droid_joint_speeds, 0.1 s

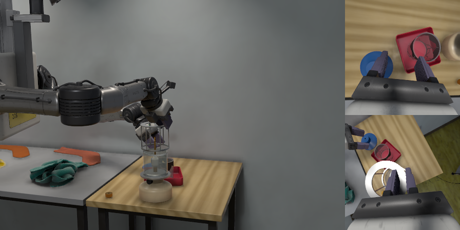R joints 89 21 -88 95 78 -52 -164, 577 62 284, 32 57 -76, 87 -49 1, 18. L joints 18 59 -25 117 -133 62 23, 513 347 132, 61 -18 -77, -27 -96 1, 65. Torso joints 339. Base. Camera 718 -1336 562, -8 98 -18, 100 8 -1

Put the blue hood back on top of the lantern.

[0.00, 0.00, 0.00, -0.01, 0.01, 0.00, -0.01, 1.00, -0.52, 0.24, 0.26, -0.20, -0.15, -0.37, 0.28, 0.31, 0.000, 0.000, 0.000, 0.00]
